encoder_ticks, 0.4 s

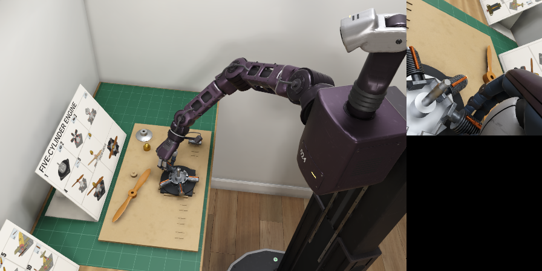R joints 26 63 -68 66 -46 22 100, 410 -386 71, 0 0 -100, 83 55 0, 19, tips 12 21 105, 20 52 106, 5 53 105, -8 35 47, -18 35 42. Torso joints 870. Base. Camera 549 476 1179, -20 -65 -73, -97 24 5
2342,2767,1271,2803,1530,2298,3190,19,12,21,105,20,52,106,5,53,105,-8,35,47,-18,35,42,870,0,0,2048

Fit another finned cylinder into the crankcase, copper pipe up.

2327,2747,1290,2777,1545,2295,3167,4,15,38,100,19,43,103,5,46,102,-8,34,47,-18,35,42,870,0,0,2048
